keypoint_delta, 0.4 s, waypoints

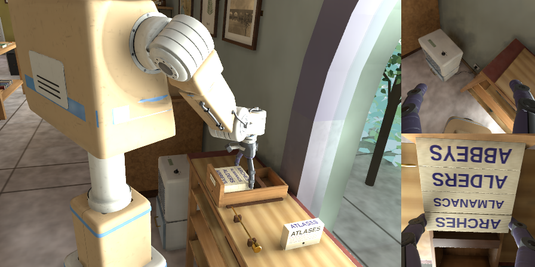R 195 579 951, 0 100 1, -28 -1 96, 119, tips 0 -68 147, 0 67 147. L -181 467 1231, 45 77 46, 87 -25 -42, 126, tips 0 74 146, 0 -74 147. Base. Camera 667, 2 40 92, 100 -5 0

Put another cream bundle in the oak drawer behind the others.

R500501499502500494498499508t500495500i500504500 L501500499499500502498499501t500500500i500500500 B500499500
